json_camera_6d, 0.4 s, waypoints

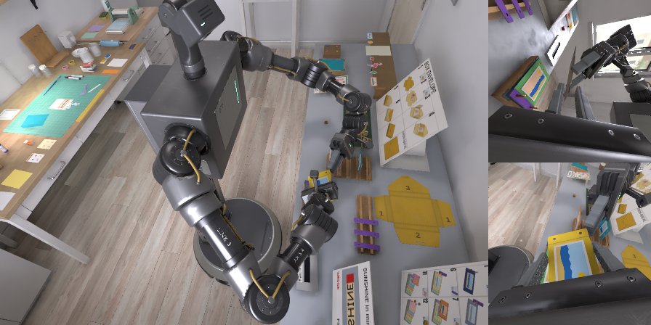R 278 78 994, 30 -29 91, 85 -35 -39, 85. L 326 19 1017, -51 83 -22, -53 -50 -68, 22. Base. Camera 1018, -12 -61 -79
{"right": {"position": [0.278, 0.078, 0.994], "rotation": [-0.431, -0.891, -0.142, 0.851, -0.349, -0.392], "gripper": 0.085}, "left": {"position": [0.326, 0.019, 1.017], "rotation": [0.678, 0.228, -0.699, -0.533, -0.503, -0.681], "gripper": 0.022}, "base": [0.000, 0.000, 0.000]}

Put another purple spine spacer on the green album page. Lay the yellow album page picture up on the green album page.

{"right": {"position": [0.278, 0.085, 1.004], "rotation": [-0.349, -0.923, -0.162, 0.889, -0.272, -0.367], "gripper": 0.080}, "left": {"position": [0.330, -0.042, 1.068], "rotation": [0.481, 0.136, -0.866, -0.758, -0.433, -0.489], "gripper": 0.022}, "base": [0.000, 0.000, 0.000]}
